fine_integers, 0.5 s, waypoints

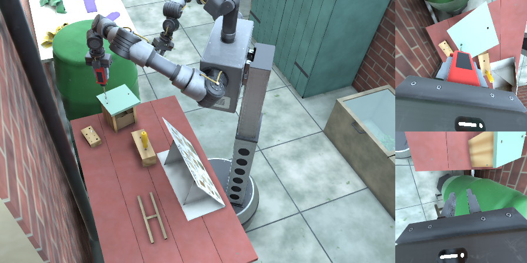R 454 -197 259, 31 37 -88, 56 67 48, 27. L 619 125 370, 0 0 -100, -100 -9 -1, 42. Base. Camera -110 1382 1576, 13 -65 -75, -97 -23 4
45390,-19651,25889,9915,27078,6966,2672,61874,12546,36986,-23176,21116,-9,4180,0,0,0

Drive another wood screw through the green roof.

45370,-19633,25922,9911,27075,6966,2672,61872,12629,36404,-23208,21143,115,3184,-5,0,2
